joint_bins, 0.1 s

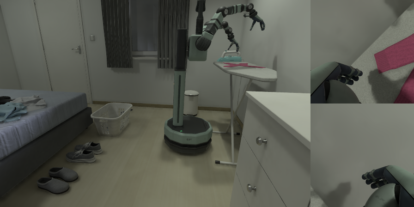R joints 155 -16 32 55 41 -56 -7, 562 13 1202, 0 0 -100, 100 0 0, 81, tips 13 -10 103, 18 89 104, 3 90 105, -11 90 102. L joints 152 44 53 120 70 -15 -15, 444 224 1021, -17 -2 -99, -98 -8 17, 81, tips 13 10 103, 18 -89 104, 3 -89 105, -11 -90 102. Torso joints 652. Base. Camera -152 -1773 1066, -11 94 -32, 99 12 0

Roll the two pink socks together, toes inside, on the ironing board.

129 129 129 129 128 129 128 255 128 128 128 128 128 128 128 128 128 128 128 128 129 128 128 129 128 128 129 255 128 128 128 128 128 128 128 128 128 128 128 128 128 126 127 128
